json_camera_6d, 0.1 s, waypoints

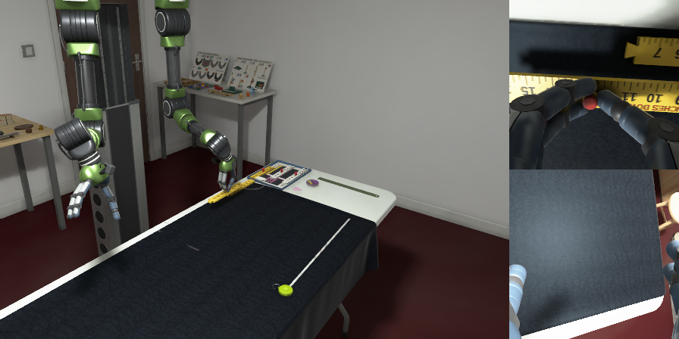R -449 126 1163, 12 96 -24, -50 -15 -85, 126, tips 0 -75 146, 12 74 147, -12 74 147. L -123 82 1872, -4 93 37, 60 -27 75, 3, tips 0 10 145, 12 -7 146, -12 -12 147. Base. Camera 903, 3 -92 -40
{"right": {"position": [-0.449, 0.126, 1.163], "rotation": [0.858, -0.222, -0.463, -0.499, -0.146, -0.854], "gripper": 0.126, "thumb": [0.000, -0.075, 0.146], "index": [0.012, 0.074, 0.147], "middle": [-0.012, 0.074, 0.147]}, "left": {"position": [-0.123, 0.082, 1.872], "rotation": [-0.797, -0.250, 0.551, 0.603, -0.270, 0.750], "gripper": 0.003, "thumb": [0.000, 0.010, 0.145], "index": [0.012, -0.007, 0.146], "middle": [-0.012, -0.012, 0.147]}, "base": [0.000, 0.000, 0.000]}

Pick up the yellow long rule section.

{"right": {"position": [-0.448, 0.126, 1.163], "rotation": [0.859, -0.222, -0.461, -0.497, -0.144, -0.856], "gripper": 0.126, "thumb": [0.000, -0.075, 0.146], "index": [0.012, 0.074, 0.147], "middle": [-0.012, 0.074, 0.147]}, "left": {"position": [-0.135, 0.092, 1.869], "rotation": [-0.796, -0.253, 0.549, 0.603, -0.261, 0.754], "gripper": 0.000, "thumb": [0.000, 0.006, 0.143], "index": [0.012, -0.006, 0.145], "middle": [-0.012, -0.005, 0.145]}, "base": [0.000, 0.000, 0.000]}
